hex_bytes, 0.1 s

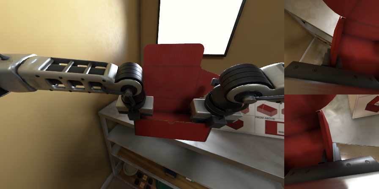R 209 247 272, 6 89 45, 99 0 -14, 9. L -14 249 303, 7 89 45, 99 -1 -14, 9. Base. Camera 1256, 0 43 90, 100 0 0

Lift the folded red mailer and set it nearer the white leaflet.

7FE7FA800800800800FFF800800800800800800FFF8008008B6
